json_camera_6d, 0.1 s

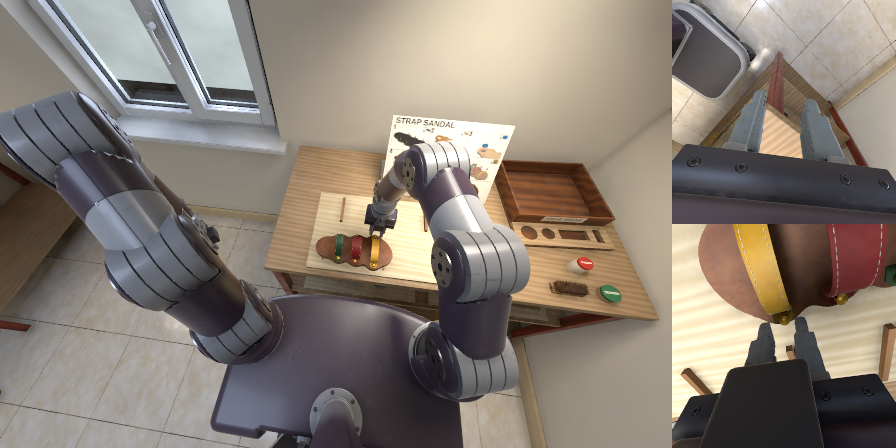R 142 26 881, 0 52 86, -97 -19 12, 24. L -355 90 732, -1 50 86, -42 -78 45, 38. Base. Camera 842, 0 -51 -86
{"right": {"position": [0.142, 0.026, 0.881], "rotation": [-0.225, 0.835, -0.503, -0.974, -0.190, 0.120], "gripper": 0.024}, "left": {"position": [-0.355, 0.090, 0.732], "rotation": [-0.906, 0.362, -0.218, -0.423, -0.785, 0.453], "gripper": 0.038}, "base": [0.000, 0.000, 0.000]}

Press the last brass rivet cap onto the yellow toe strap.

{"right": {"position": [0.151, 0.005, 0.851], "rotation": [-0.225, 0.834, -0.503, -0.974, -0.191, 0.120], "gripper": 0.055}, "left": {"position": [-0.355, 0.090, 0.732], "rotation": [-0.906, 0.362, -0.218, -0.423, -0.785, 0.453], "gripper": 0.038}, "base": [0.000, 0.000, 0.000]}
